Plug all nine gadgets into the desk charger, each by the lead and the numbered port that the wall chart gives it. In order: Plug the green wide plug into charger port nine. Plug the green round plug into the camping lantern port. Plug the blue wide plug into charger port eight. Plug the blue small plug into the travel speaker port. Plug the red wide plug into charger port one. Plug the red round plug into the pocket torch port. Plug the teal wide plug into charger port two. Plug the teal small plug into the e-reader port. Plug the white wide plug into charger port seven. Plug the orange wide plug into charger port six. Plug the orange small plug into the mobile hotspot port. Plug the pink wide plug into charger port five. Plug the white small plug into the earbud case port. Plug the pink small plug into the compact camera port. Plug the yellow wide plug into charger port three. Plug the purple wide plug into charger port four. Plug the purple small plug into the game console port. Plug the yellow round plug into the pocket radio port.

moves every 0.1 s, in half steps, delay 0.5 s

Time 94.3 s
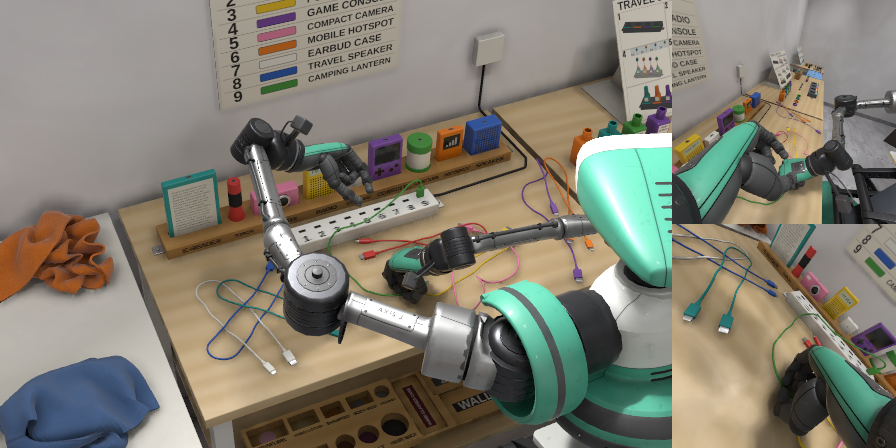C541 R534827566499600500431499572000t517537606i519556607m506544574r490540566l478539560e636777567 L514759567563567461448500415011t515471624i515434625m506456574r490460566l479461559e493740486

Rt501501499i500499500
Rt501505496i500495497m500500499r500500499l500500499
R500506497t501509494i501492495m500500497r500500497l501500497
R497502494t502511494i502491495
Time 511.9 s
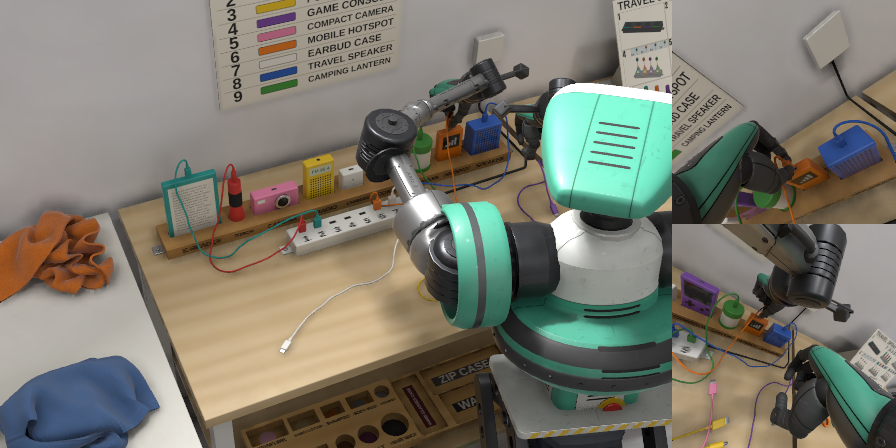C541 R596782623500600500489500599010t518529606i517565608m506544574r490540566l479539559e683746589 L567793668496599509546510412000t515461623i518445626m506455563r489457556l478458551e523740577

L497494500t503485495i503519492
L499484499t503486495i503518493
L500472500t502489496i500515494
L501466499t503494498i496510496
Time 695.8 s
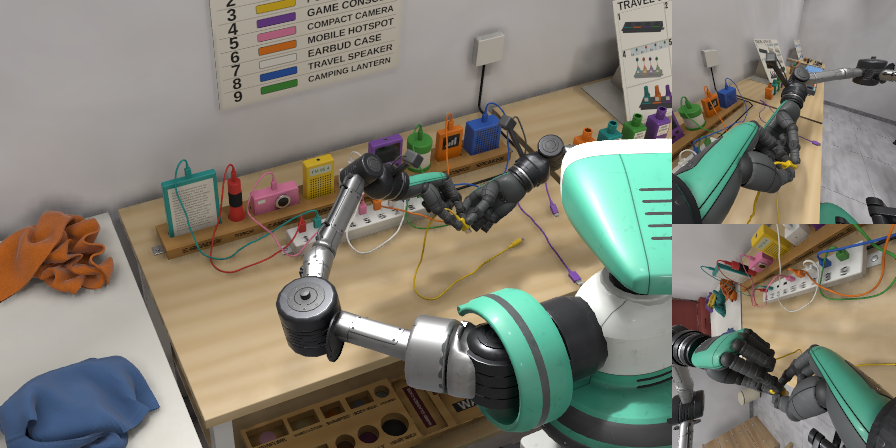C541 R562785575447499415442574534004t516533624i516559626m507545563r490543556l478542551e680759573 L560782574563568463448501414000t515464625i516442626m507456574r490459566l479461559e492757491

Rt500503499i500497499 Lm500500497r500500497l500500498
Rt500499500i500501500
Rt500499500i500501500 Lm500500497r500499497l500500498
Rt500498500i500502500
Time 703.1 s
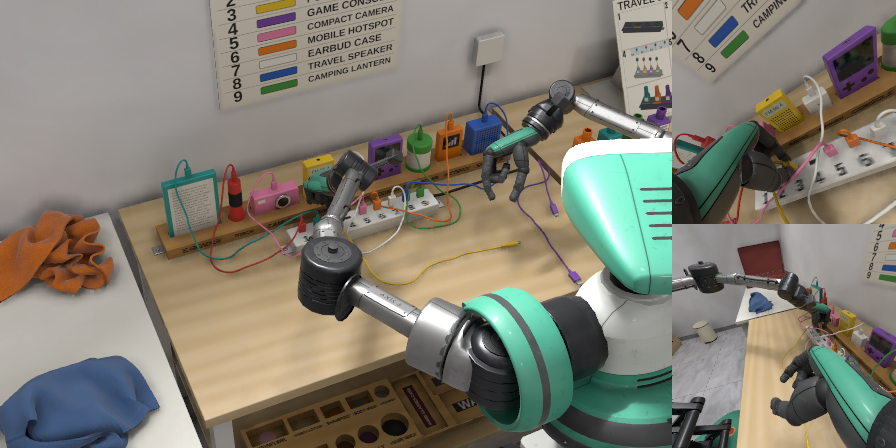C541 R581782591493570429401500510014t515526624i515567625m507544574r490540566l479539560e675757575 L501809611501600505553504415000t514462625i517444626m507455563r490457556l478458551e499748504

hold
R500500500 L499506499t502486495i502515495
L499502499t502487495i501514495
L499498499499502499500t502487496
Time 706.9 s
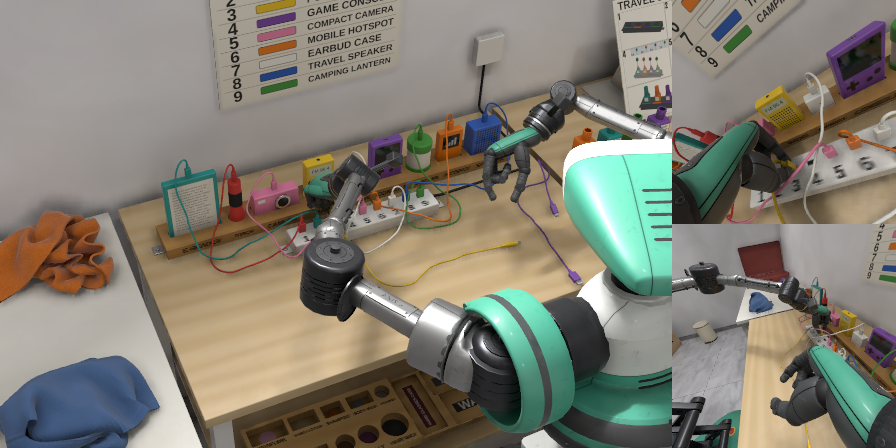C541 R581782590493571430401500510014t515526624i515567625m507544574r490540566l479539560e675757575 L502811611501600507557505418000t513461624i516444626m507455563r490457556l478458551e499749504

L496502498t503497498i501504497m500501503r500503504l501502505
L496500498t502509500i499492499m499501509r500502508
L497496497t502510500i498490500m499501506r500501507
L499488499t501510500i498490500m500500506l500500502
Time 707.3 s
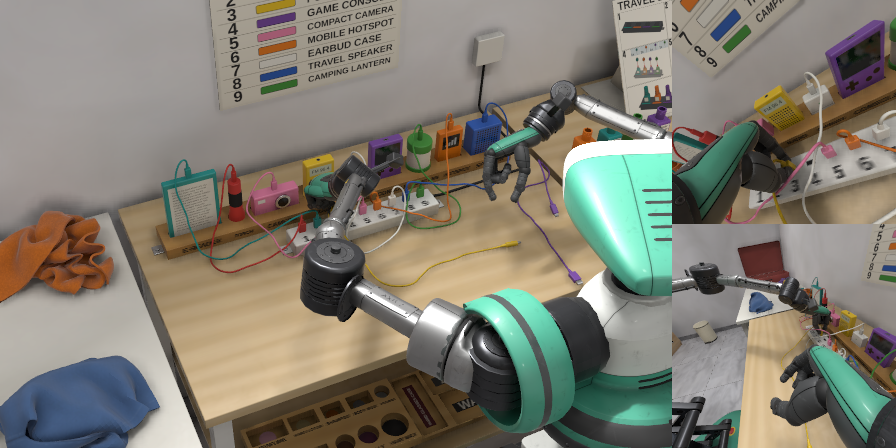C541 R581782590493571430401500510014t515526624i515567625m507544574r490540566l479539560e675757575 L502811611501600507557505418000t512461624i516444626m507455563r490457556l478458551e499749504

L501476499t500505500i499495500m500500505r500500502l500500502
L503464497t500501500i500499500m500500506e496478496
Re501492501 L508450485i500501500r500500501l500500502e488470484
L514442465500502500500m500500501
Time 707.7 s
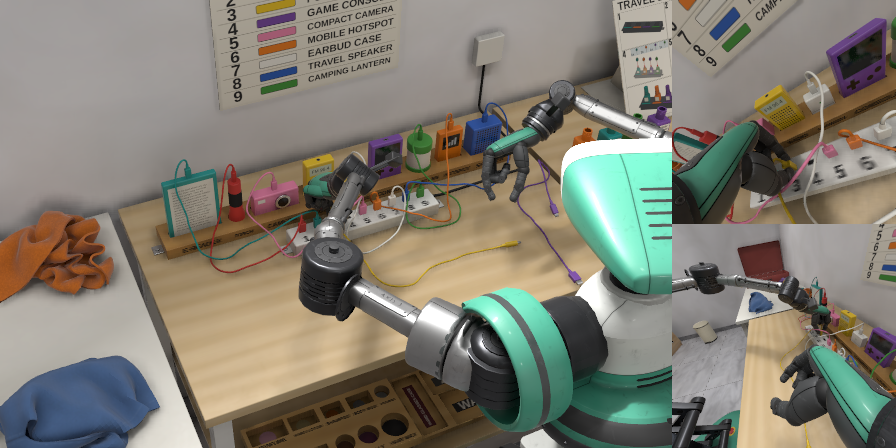C541 R581782591493570429401500510014t515526624i515567625m507544574r490540566l479539560e675757575 L501811611501600506557504418002t515466624i516440625m506456568r490460562l478460556e499749504

L522436441499504501500m500500499
L527434420497508500500l501501501
L529434405494512500500
L526436396493516501500e466472417
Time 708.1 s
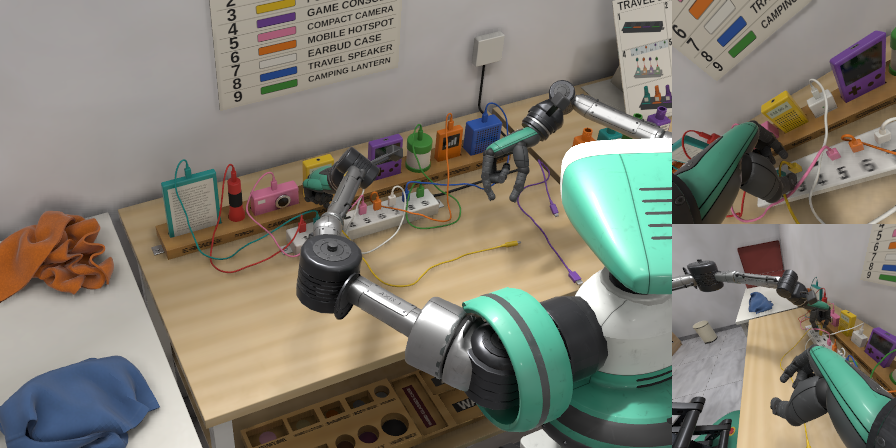C541 R581782591493570429401500510014t515526624i515567625m507544574r490540566l479539560e675757575 L501806611501600506557504418013t515473624i515433625m506457575r490460566l478460558e498747503

L522442403493518501500e475474423
L517450416493516501500
L514462438494514500500
L509478459494510500500
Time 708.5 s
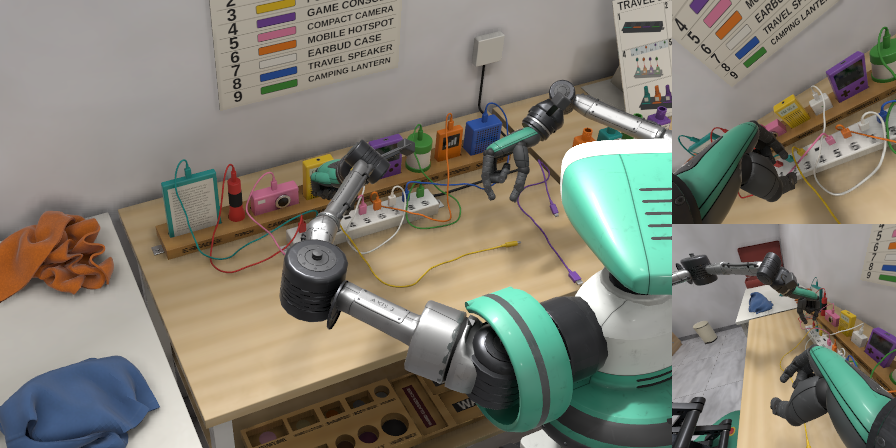C541 R581782591493570429401500510014t515526624i515567625m507544574r490540566l479539560e676756575 L506793598500600506554504416011t515472624i515434625m506457575r490460566l479461559e493741494

L504488480
hold
hold
hold
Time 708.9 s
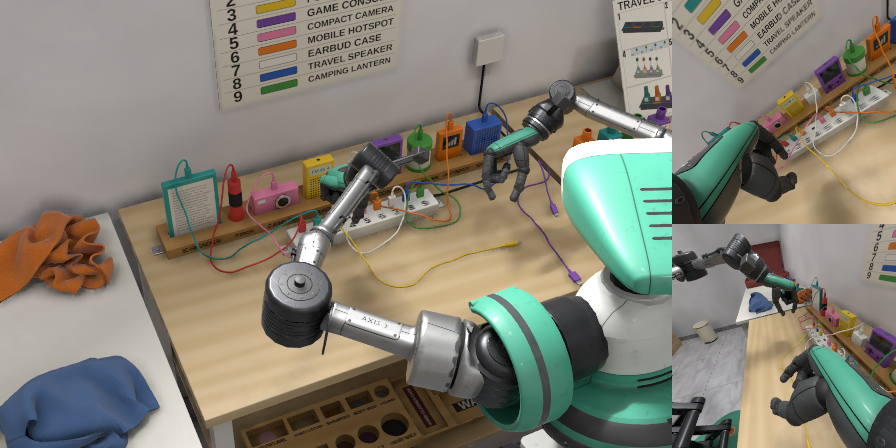C541 R581782591493570429401500510014t515526624i515567625m507544574r490540566l479539560e676755575 L510782579499600502544502410011t515472624i515434625m506457575r490460566l479461560e487736478

B500504500
B499515499
B499530498
R490498495501500499500 B499540497
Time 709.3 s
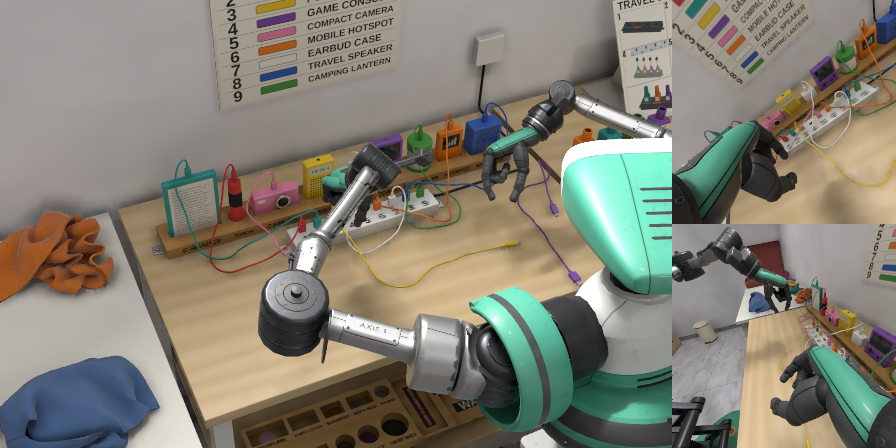C541 R581782591493570429401500510014t515526624i515567625m507544574r490540566l479539560e676755575 L511779575500600500541501409011t515472624i515434625m506457575r490460566l479461560e486736473

L489502494 B500542497
B500535498
B500521499
hold
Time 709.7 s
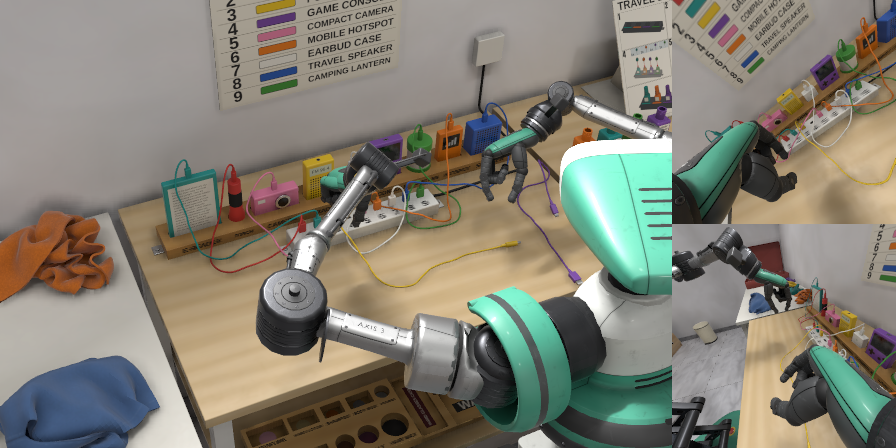C541 R579782590492570429401499511014t515526624i515567625m507544574r490540566l479539560e674755574 L509779575499600500541500409011t515472624i515434625m506457575r490460566l479461560e484736473

hold
hold
hold
hold
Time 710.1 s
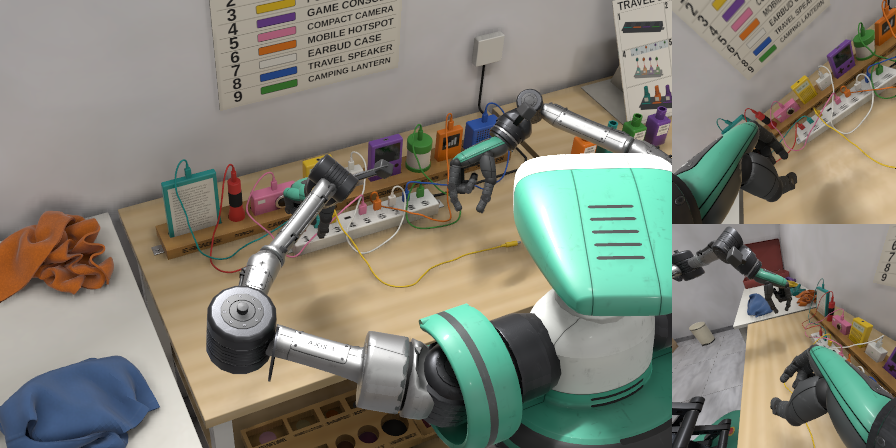C541 R563782582493571430401501511014t515526624i515567625m507544574r490540566l479539560e660755567 L493780568500600500540500408011t515472624i515434625m506457575r490460566l479461560e469736467

hold
hold
hold
R504500499500506497500 L503498500500502497500
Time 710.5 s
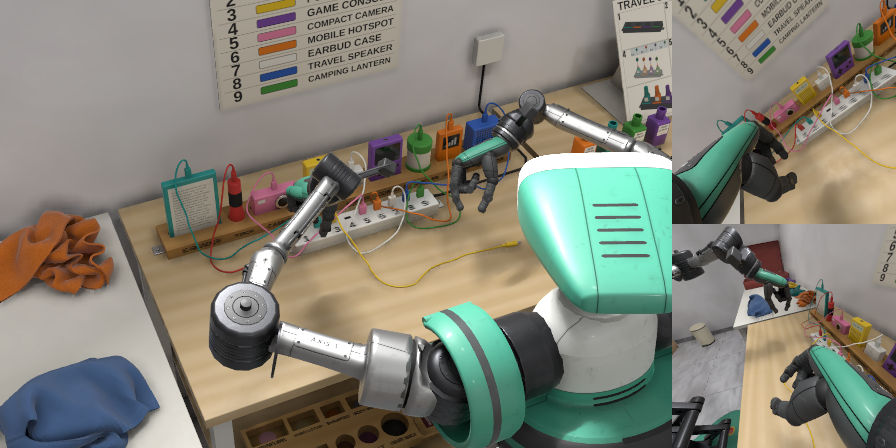C541 R565782583492571430401500511014t515526624i515567625m507544574r490540566l479539560e659755566 L495779568499600500540500408011t515472624i515434625m506457575r490460566l479461560e468736467

R509502497503514494500 L503498497500504494500
R519504496505524490500 L507496496500508492500
R527506497503534486500 L513494496499512490500
R534508496505544482500 L516490496498516486500
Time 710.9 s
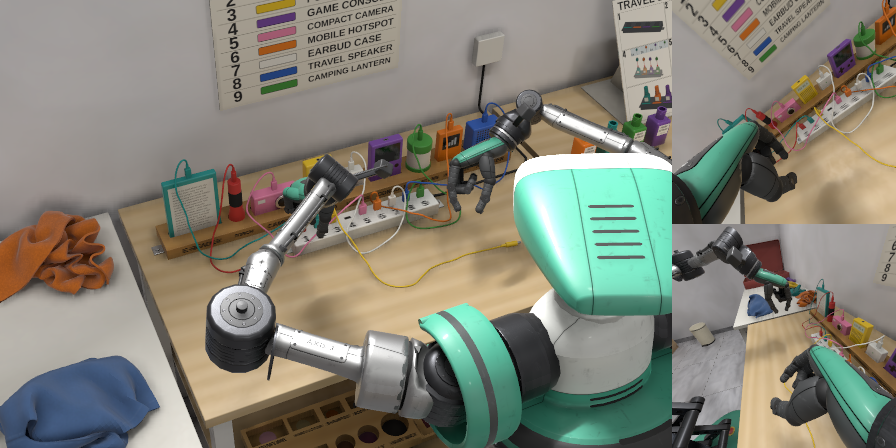C541 R564782583492571430401500511014t515526624i515567625m507544574r490540566l479539560e658755566 L494780568500600500540500408011t515472624i515434625m506457575r490460566l479461560e468736466

R537510496508550479500 L517490495499520482500
R538510494508552476500 L519490494499520482500
R538510494508554476500 L519490494499520482500
R538510494506554478500 L519490496498520480500
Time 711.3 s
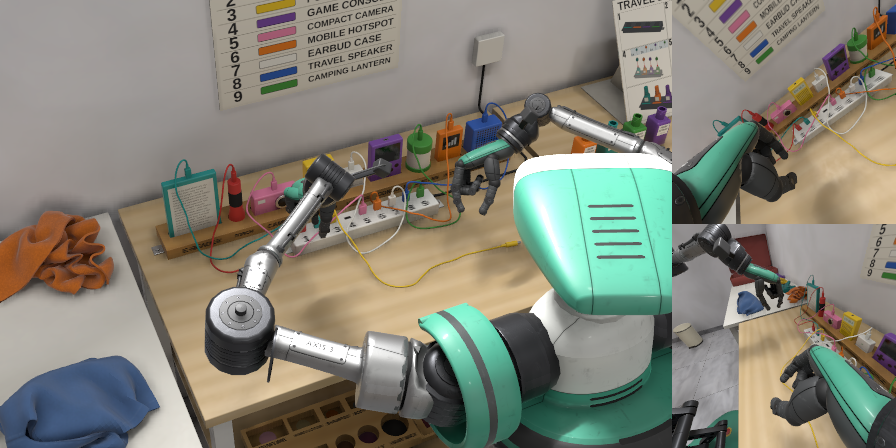C541 R566783582488573432403505523014t515526624i515567625m507544574r490540566l479539560e663755565 L495779568504600500536499407011t515472624i515434625m506457575r490460566l479461560e468736466

R538510494506554478500e542474469 L519492496498520480500
R537510493508554476500 L519492496498518480500
R537510493508554476500 L517492495501518480500
R537512493507554475500 L519492494499520482500
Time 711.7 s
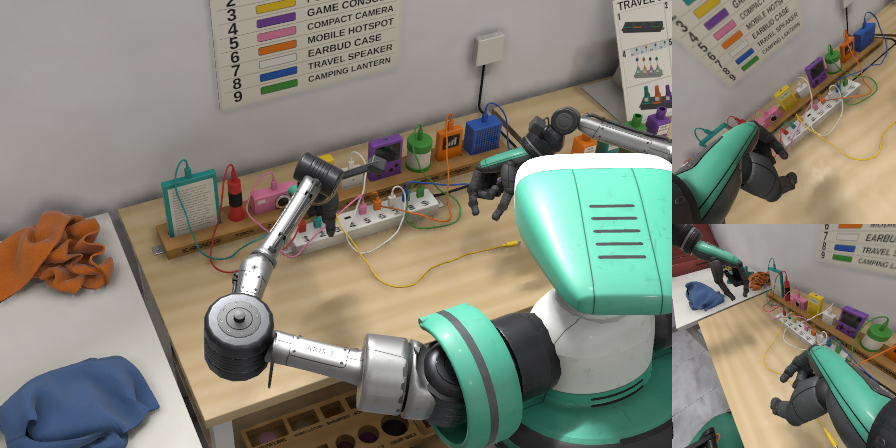C541 R573785582477578442418517555014t515526624i515567625m507544574r490540566l479539560e678750558 L499777567515599498523494403011t515472624i515434625m506457575r490460566l479461560e467737464

R537510493505554476500 L520490495499520482500
R536510494508554476500 L521492497498520480500
R536512494508554476500 L519492496498520480500
R534510493508554476500 L519494496498520480500
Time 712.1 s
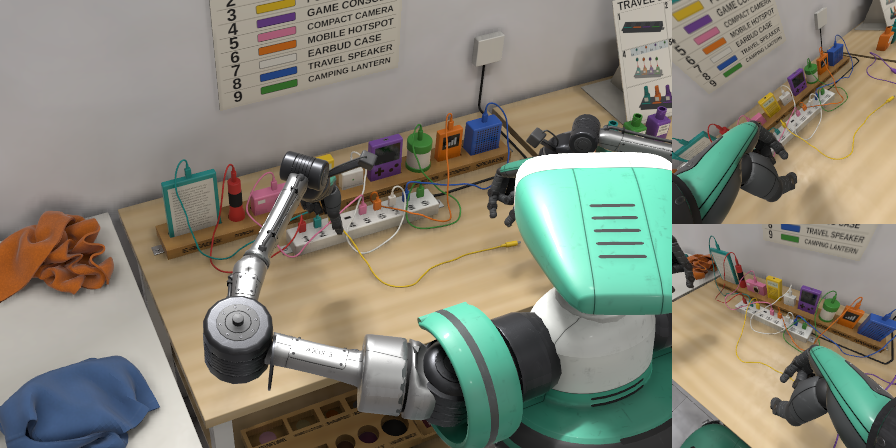C541 R581788581471585456448524582014t515526624i515567625m507544574r490540566l479539560e687746552 L504775566528596493509490401011t515472624i515434625m506457575r490460566l479461560e467738463

R534510493505554476500 L520492498499520482500
R534510493507552475500e467488526 L520492498499518482500
R534512493507552475500e461484528 L519492496498518480500
R533512491507554475500 L520494495498520480500
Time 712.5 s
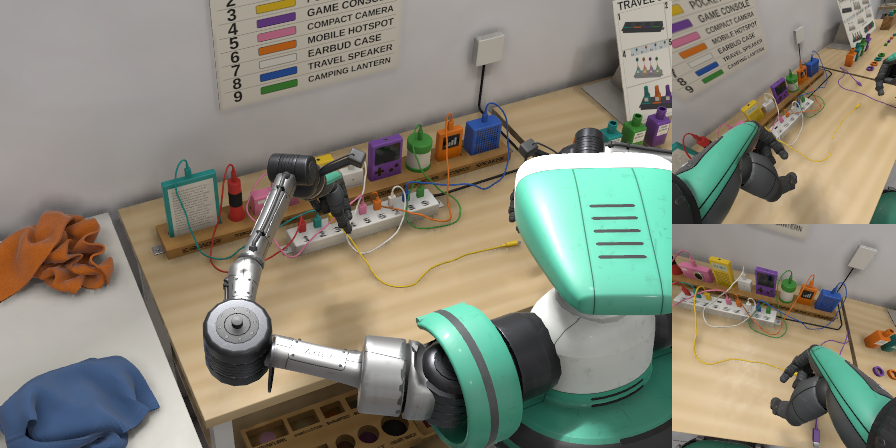C541 R588790580471592472486525596014t515526624i515567625m507544574r490540566l479539560e690744550 L508774565539591488493490401011t515472624i515434625m506457575r490460566l479461560e467740464

R533512491505554476500 L521492497499520482500
R534516493505554476500 L521492497499520482500
R537520493504554477500e459492524 L520492498498520480500
R547532492502554479500e471486516 L521494497498520480500
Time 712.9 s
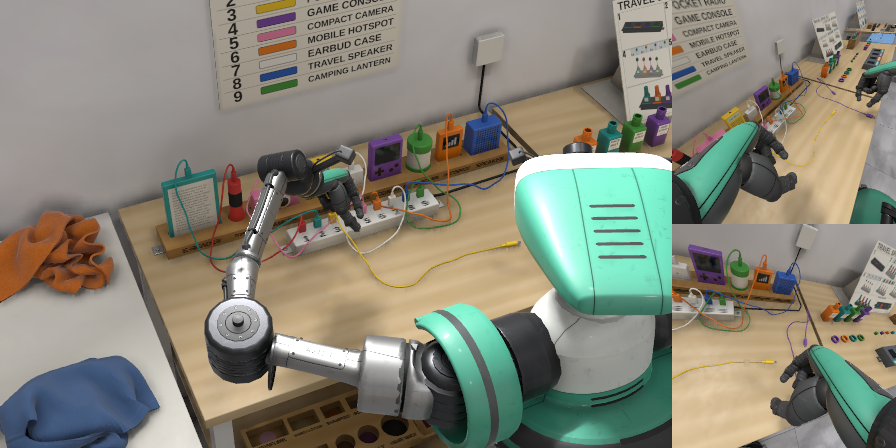C541 R596793579478597487525519595014t515526624i515567625m507544574r490540566l479539560e686743553 L512772564549585481478491403011t515472624i515434625m506457575r490460566l479461560e467742467

R557542491501554483500e487484507 L520492495498518480500
R563550488499552490500e506488497 L519494496498516483500
R561550487499544496500e516498491 L516494499499514487500
R548542490499532499500 L513496499499512490500
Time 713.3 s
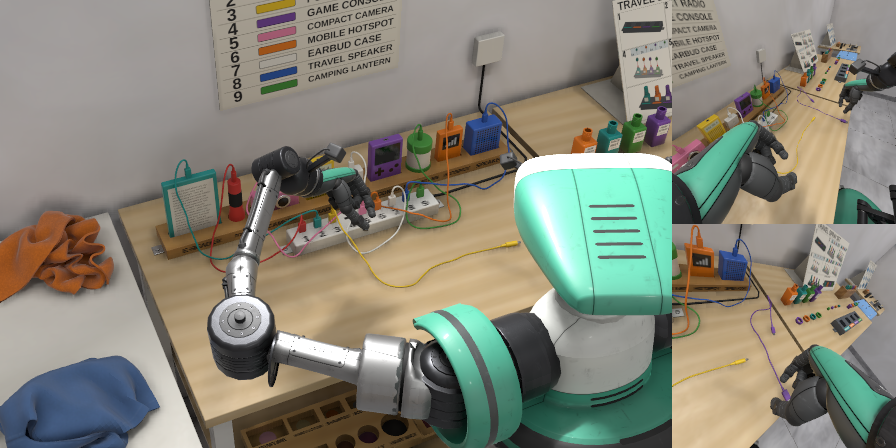C541 R603796578490599497561508579014t515526624i515567625m507544574r490540566l479539560e678742558 L517770563557578473464494407011t515472624i515434625m506457575r490460566l479461560e468745470

R534530493499522499500 L509496497499508493500
R516514496
R506504497
R500500500
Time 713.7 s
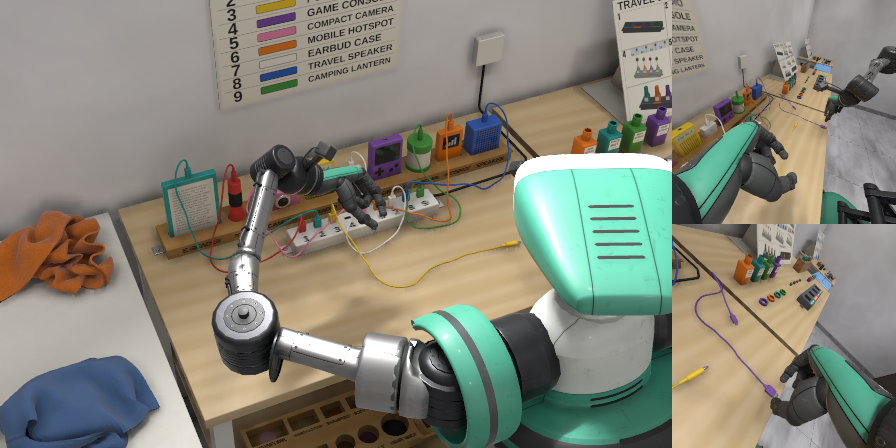C541 R615805577499600499586501551014t515526624i515567625m507544574r490540566l479539560e675739559 L521768562562570464452498412011t515472624i515434625m506457575r490460566l479461560e469748475

L500500500
hold
hold
hold
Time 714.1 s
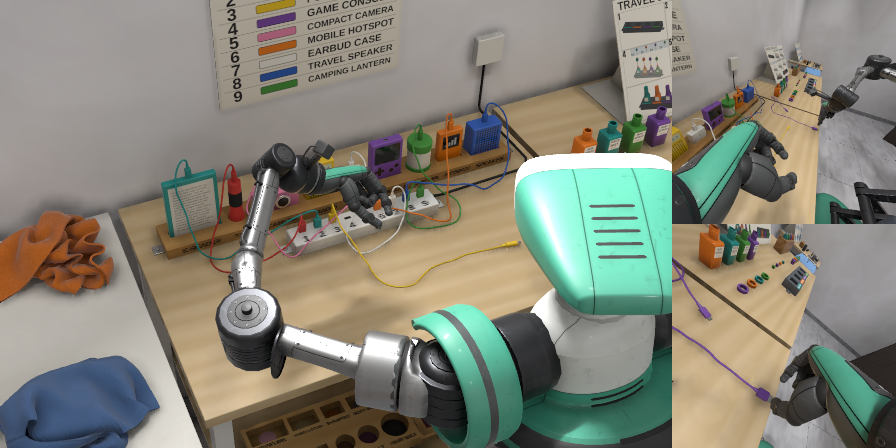C541 R621810575499600499592501539014t515526624i515567625m507544574r490540566l479539560e678741558 L523768561563567461448500415011t515472624i515434625m506457575r490460566l479461560e470749477

R499498499 L499500499
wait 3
R500508500
R500516500
R500528500 L500500500
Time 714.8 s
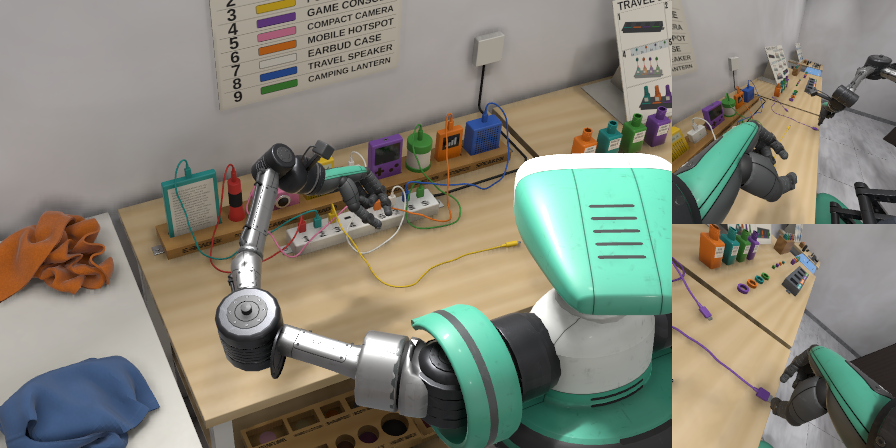C541 R621810575499600499592501540014t515526624i515567625m507544574r490540566l479539560e678741558 L522768561563567461448499415011t515472624i515434625m506457575r490460566l479461560e470749477

R500534503
R501540501
R500540500
R500534500
R500524500
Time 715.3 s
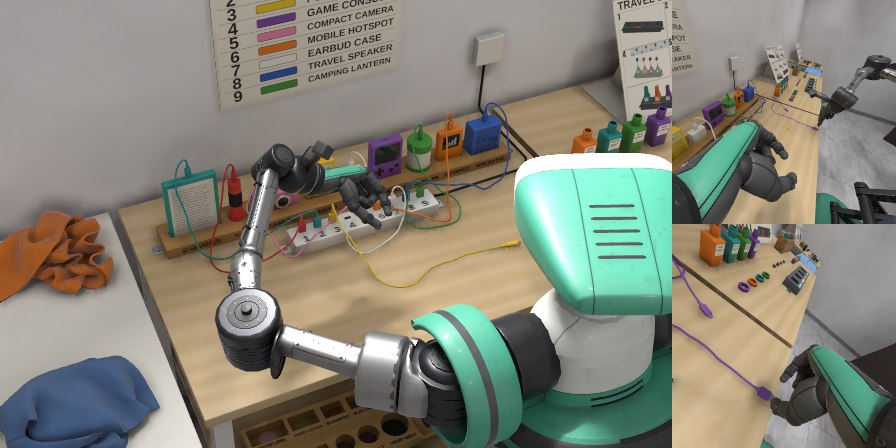C541 R621812575499600499592501540014t515526624i515567625m507544574r490540566l479539560e678742558 L522768561563567461448499415011t515472624i515434625m506457575r490460566l479461560e470749477

R500516500e497498503
R500510500
hold
Ri500500501
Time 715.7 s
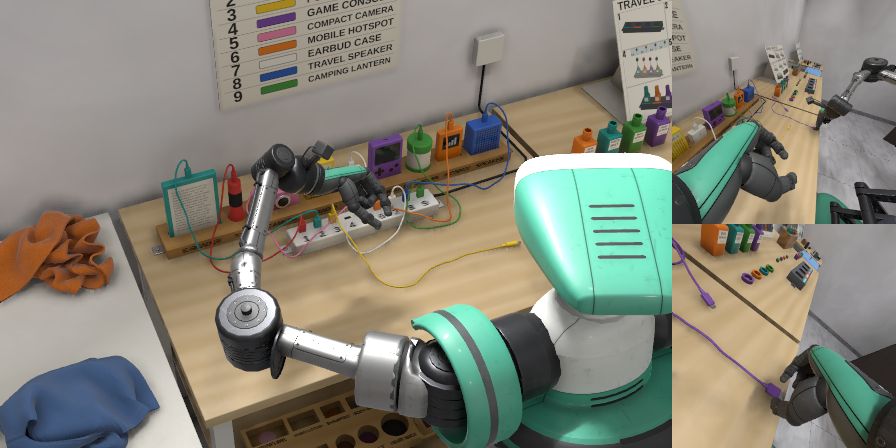C541 R621820576499600499592501540014t515526624i515567625m507544574r490540566l479539560e677745559 L522768561563567461448499415011t515472624i515434625m506457575r490460566l479461560e470749477

hold
hold
R501506499t500503500i500498500
R501504499t500505500i500494500
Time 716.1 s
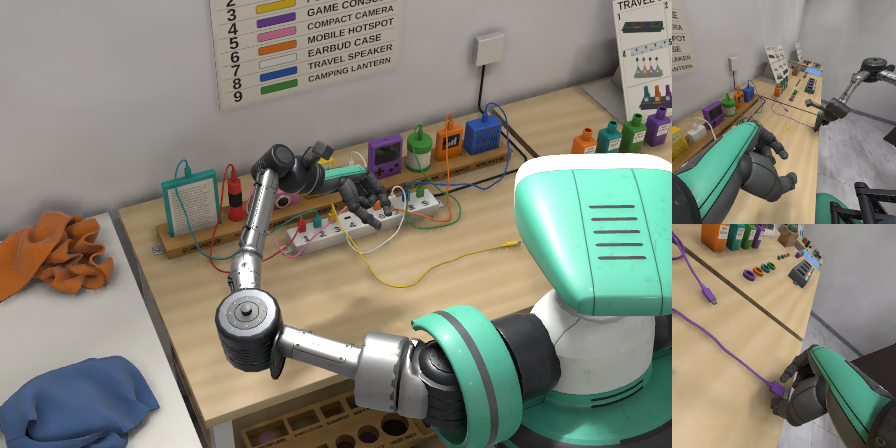C541 R621822576499600499592501540014t515527624i515567625m507544574r490540566l479539560e676745560 L522768561563567461448500415011t515472624i515434625m506457575r490460566l479461560e470749477

hold
R499502499499500501500t500505500i500493500
Rt500505500i501492499
Ri501491499
R499504499t500501500i501495499
Rt501505498i502491497m500500499r500500499l500500499
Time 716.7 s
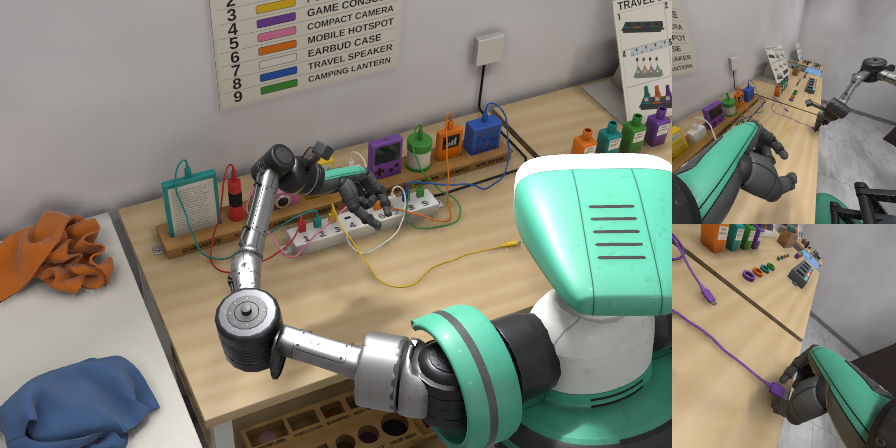C541 R621822576500600500592500539010t515529624i515565626m507544574r490540566l479539560e676745560 L522768561563567461448500415011t515472624i515434625m506457575r490460566l479461560e470749477

Rt501510497i502487496m500500497r500500497l500500497
Rt501512496i502487495
Ri502488496m500500497r500500497l501500497
R499500499t501512496i502487496m500500497r500500497l501501498
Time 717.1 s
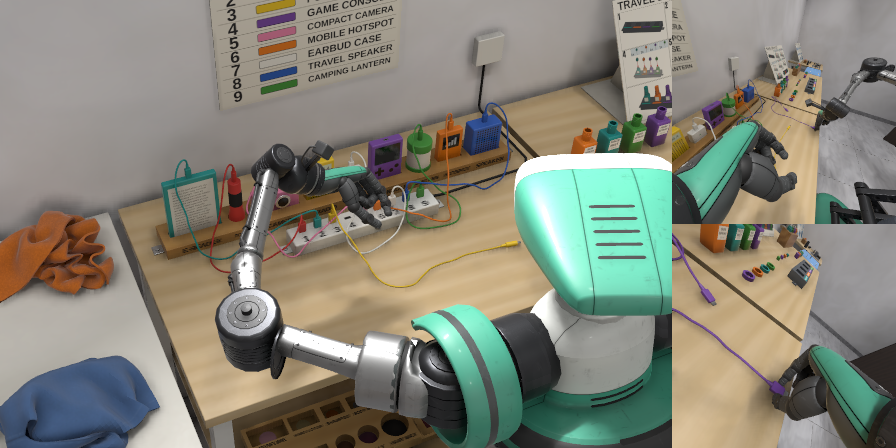C541 R621822576499600499592501539005t515533625i515561627m507544574r490540566l479539560e676745560 L522768561563567461448500415011t515472624i515434625m506457575r490460566l479461560e470749477

R499496499m500500497l501501498
R499484499m500500497r500500497l500500498
R500468500
R499452499500498503500m500500497r499501497l500500498 L504496499
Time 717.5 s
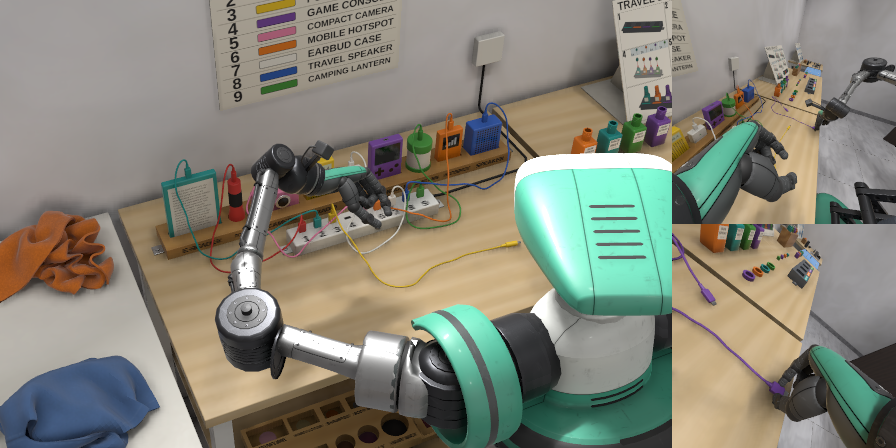C541 R621822576499600499592501539004t515533624i516559626m507544572r490540563l479539557e676745560 L522768561563567461448500415011t515472624i515434625m506457575r490460566l479461560e470749477

R493444498497496506500 L507492499
R480442496494492514500t502512497m500500497l500501498 L513486499
R466446496492486521500 L518482499e500488500
R452458495489480532500i502488496m500501498r500501499l500501499 L526478498e500486500
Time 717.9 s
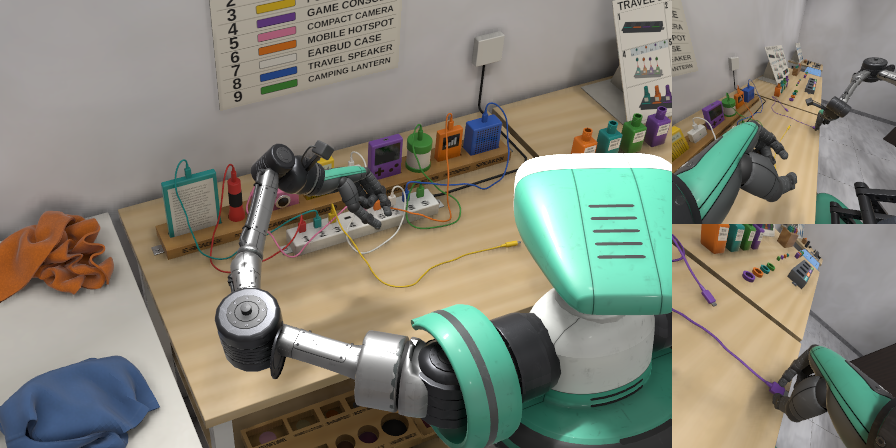C541 R621820576499600499592501540004t515533624i516559626m507544568r491540559l479540554e676745559 L522768561563567461448499415011t515472624i515434625m506457575r490460566l479461560e470749477

R441468495486474541500 L527476497e501488504
R435476495484470545500 L527478500e501492501
R432478495484470545500m500500499r500501499 L524482499
R431480496483470546500 L521492499
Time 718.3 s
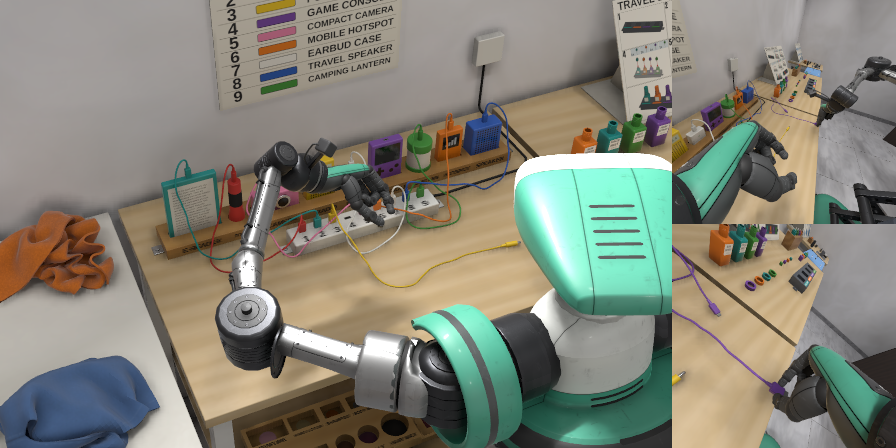C541 R618809575492600496590508543004t515533624i516559626m507544565r490541557l478541552e679742557 L524766561563567461448499415011t515472624i515434625m506457575r490460566l479461560e470748477

R428480496484470548500 L515500502
R428482496483468549500e513506491 L514508503
R428482496483468549500e504504496 L511514503
R427482497484470548500 L510518505
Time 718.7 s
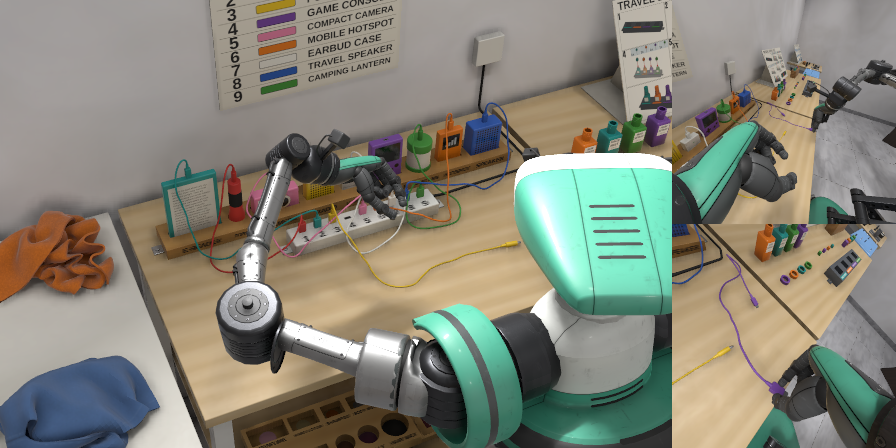C541 R604803574468593483574536556004t515533625i516559626m507545563r490542556l478541551e684740554 L529762561563567461448499415011t515472624i515434625m506457575r490460566l479461560e471746478

R425482496484470548500 L508518503
R425484496483470549500 L508518503
R425484496483468549500 L510518505
R424484494484468548500 L510518505
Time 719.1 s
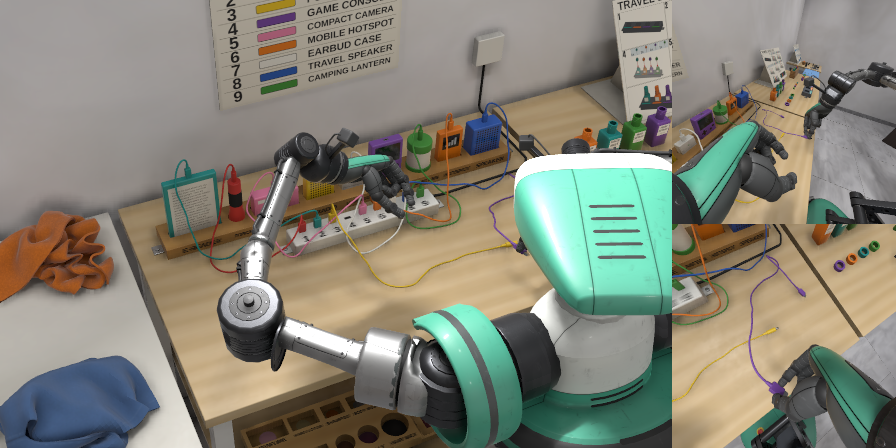C541 R589798572446576463545563563004t515533625i516559626m507545563r490543556l478541551e686741552 L533762561563567461448499415011t515472624i515434625m506457575r490460566l479461560e471746479

R422484496484470548500 L508518506
R421484494483472549500 L507518504
R424486494483472549500 L508516503
R429486495486474543500e441546525 L508514503
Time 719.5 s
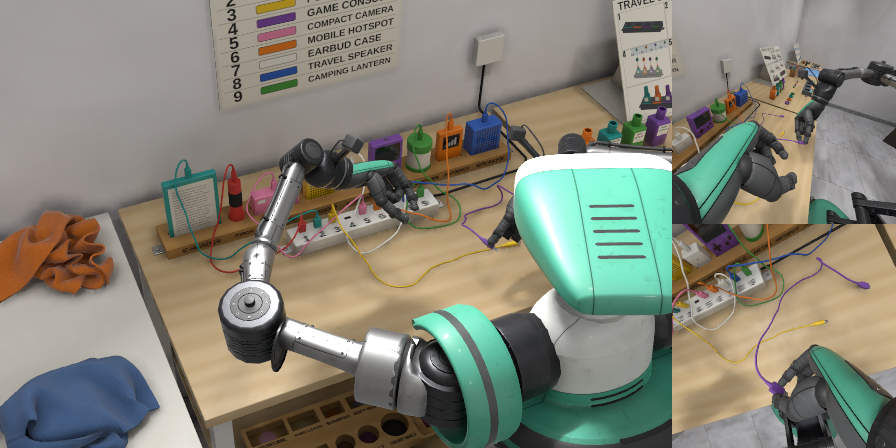C541 R573793570435550443508579561004t515533625i516559626m507545563r490543556l478541551e684744554 L534766562563567461448499415011t515472624i515434625m506457575r490460566l479461560e471747480

R438488495487476536500e440544520 L508514503
R455492496489484526500e453534514 L504510502
R472496496492490518500 L503506500
R486498497
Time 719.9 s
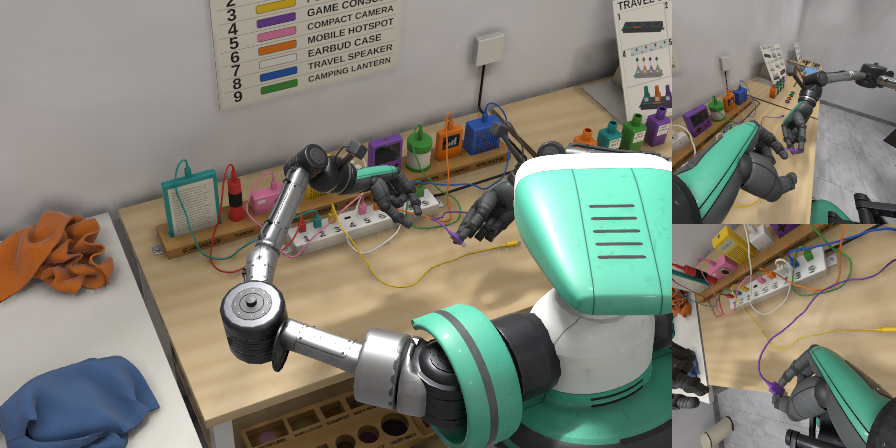C541 R558788569437522425470582549004t515533625i516559626m507545563r490543556l478541551e676750559 L536770563563567461448499415011t515472624i515434625m506457575r490460566l479461560e472749481

R496498498498498504500
hold
hold
L500500500
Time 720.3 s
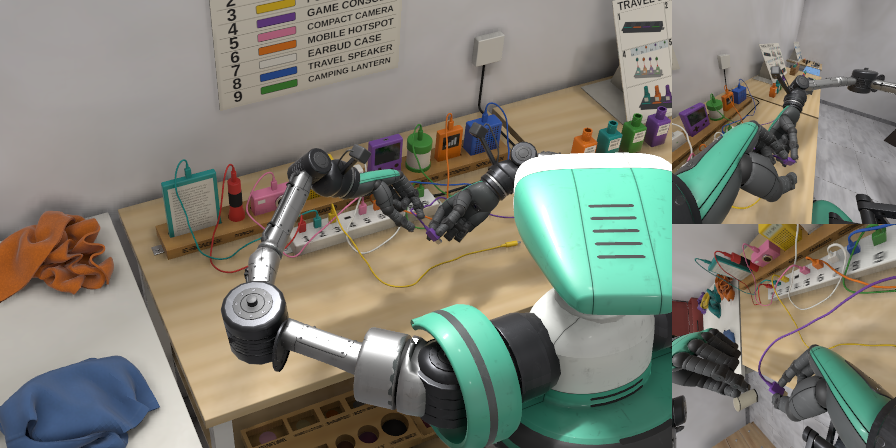C541 R547786568446502416446576536004t515533625i516559626m507545563r490543556l478541551e665759563 L537772564563567461448499415011t515472624i515434625m506457575r490460566l479461560e472750481

hold
hold
L504500502499500499500
L510502505
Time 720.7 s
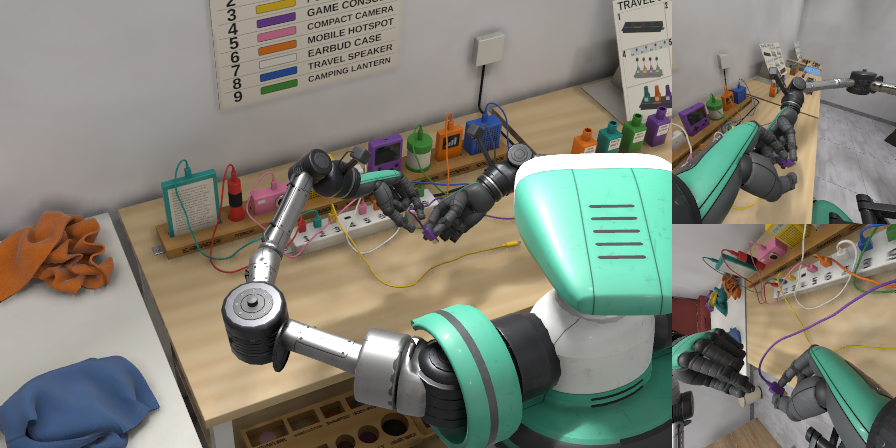C541 R546785567448499415443574535004t515533625i516559626m507545563r490543556l478541551e663761564 L538773564563567461448499415011t515472624i515434625m506457575r490460566l479461560e472750481

L515506510496502496500
L522508515493502496500
L523514516492502494500
L518522516492502494500e513506523
L510528510
L504526504
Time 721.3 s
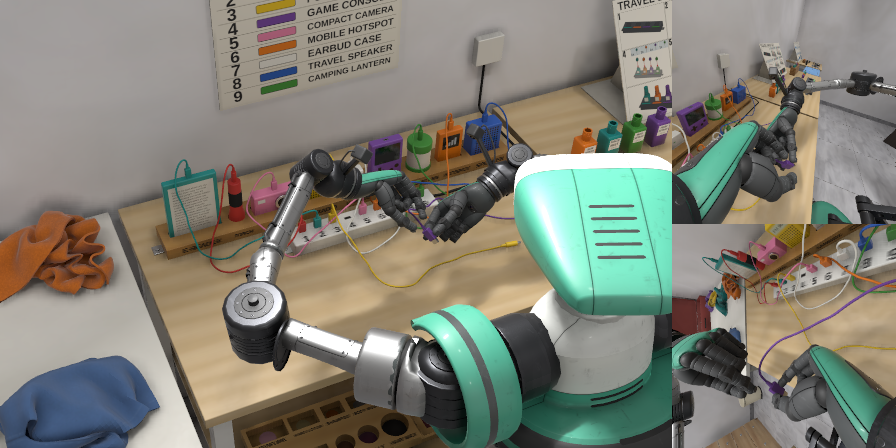C541 R546785567448499415443574535004t515533625i516559626m507545563r490543556l478541551e663761564 L539773565564566460448499415011t515472624i515434625m506457575r490460566l479461560e472750482

L503524500
L506520497
L507516496
L504510496
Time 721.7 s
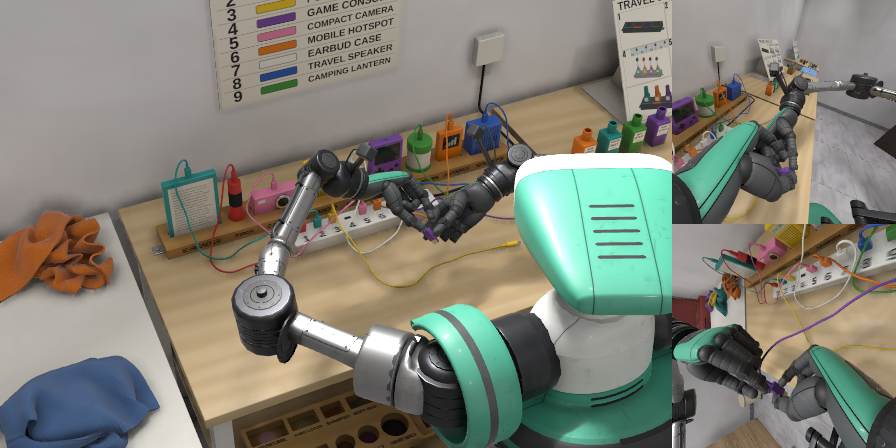C541 R546785567448499415443574535004t515533625i516559626m507545563r490543556l478541551e663761564 L543776568565561455446496416011t515472624i515434625m506457575r490460566l479461560e475752487

Rt501513496 L503506497
hold
hold
hold
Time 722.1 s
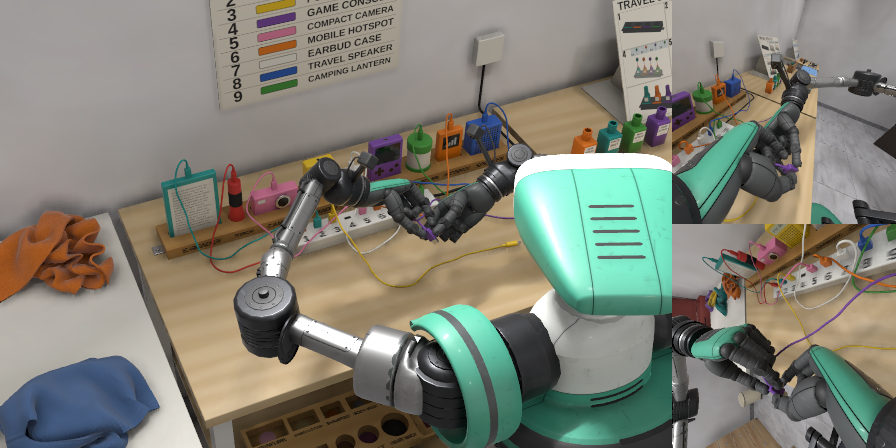C541 R546785567448499415443574535004t515533625i516559626m507545563r490543556l478541551e663761564 L544781568566561456446497416011t515472624i515434625m506457574r490460566l479461560e476754488

hold
L500498497500498497500
hold
L499500496503496497500
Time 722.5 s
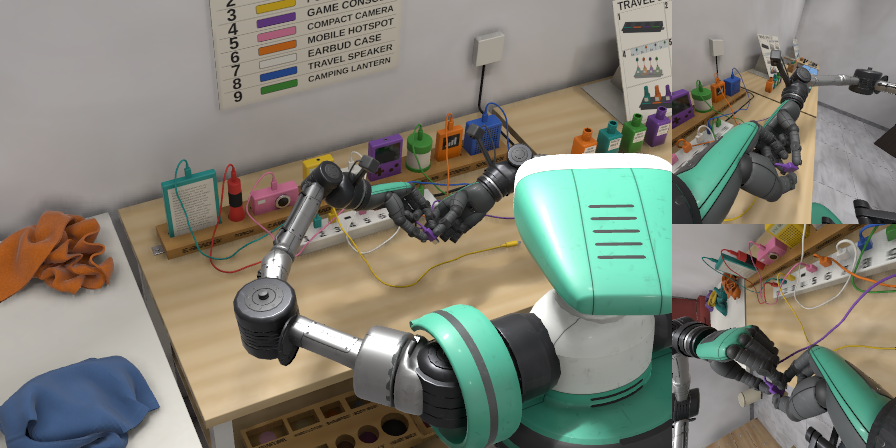C541 R546785567448499415443574535004t515533625i516559626m507545563r490543556l478541551e663761564 L544782568566561456446497416011t515472624i515434625m506457574r490460566l479461560e476754488

L500500494503494497500
L499500493503494497500
L500500494502496496500
hold
hold
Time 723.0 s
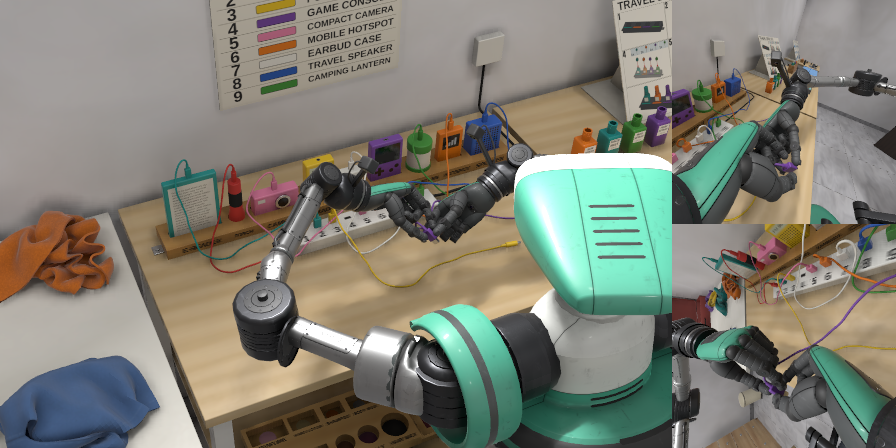C541 R546785567448499415443574535004t515533624i516559626m507545563r490543556l478541551e663761564 L544782567567560456447497415011t515472624i515434625m506457574r490460566l479461560e475755487

hold
hold
hold
L501498501510504505500t500496500i501504500
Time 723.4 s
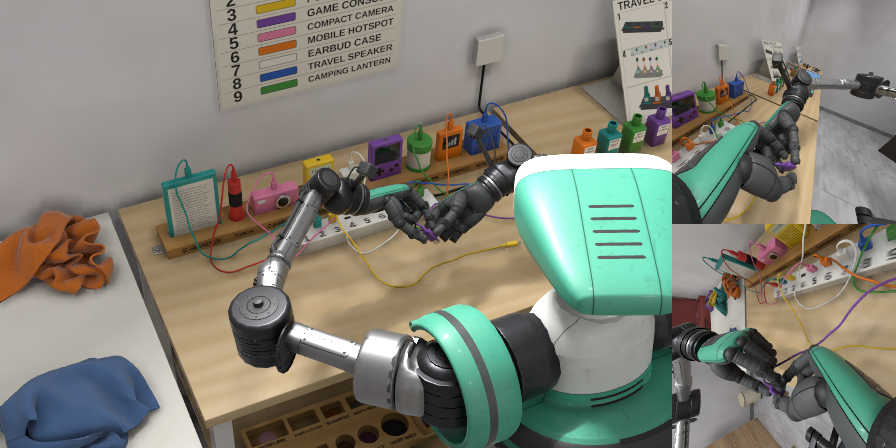C541 R546785567448499415443574535004t514533624i516559626m507545563r490543556l478541551e663761564 L544782567569560460450500413011t515472624i515434625m506457574r490460566l479461560e474756484

Rt503513496i502489496 L503498500517508509500
L503498500t500496500i500504500
Lt500497500i500504500
Lt500497500i500504500
Lt499497500i500505500
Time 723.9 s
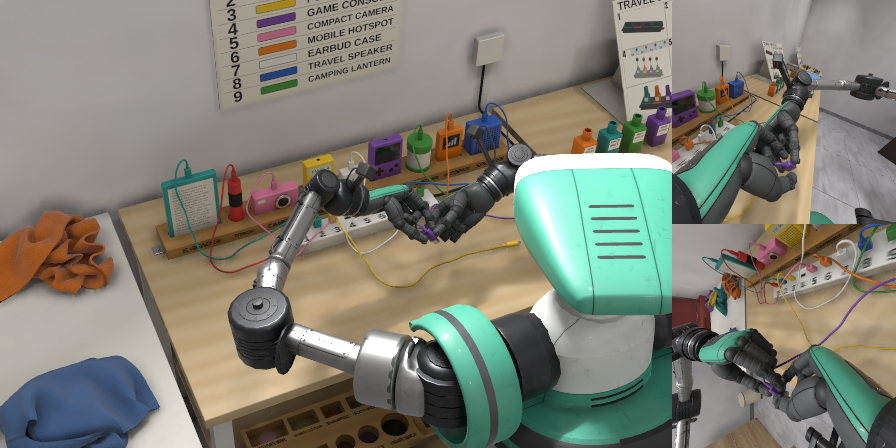C541 R546785567448499415443574535004t514533624i516559626m507545563r490543556l478541551e663761564 L544782567570559460450500413011t515472624i515435625m506457574r490460566l479461560e474756484

Lt499497500i500505500
Lt500496500i501505500
Lt500499499i500503499
Lt500493498i501508497m500500499r500500499l500500499
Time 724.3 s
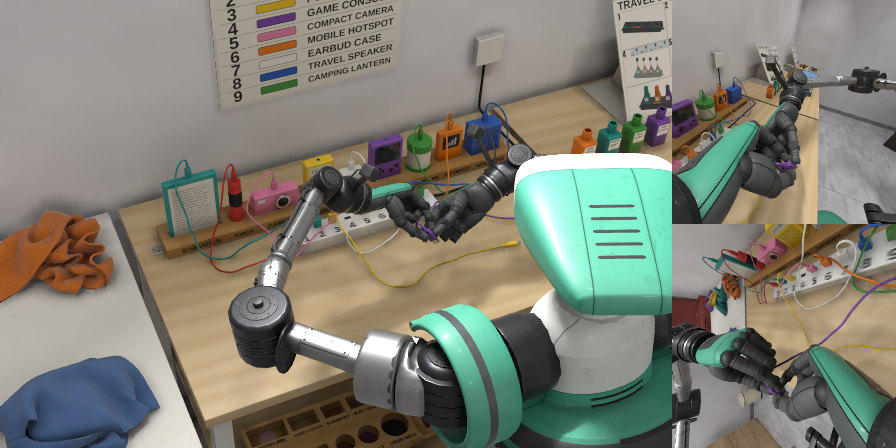C541 R546785567448499415443574535004t515533624i516559626m507545563r490543556l478541551e663761564 L544782567566565462447504415004t515467624i516440625m506457574r490460566l479461560e474755484

Lt501488497i502512496m500500497r500500497l500500497
Ll501500497
Lt501489497m500500497r500500497
Lm500500497r500500497l501499498
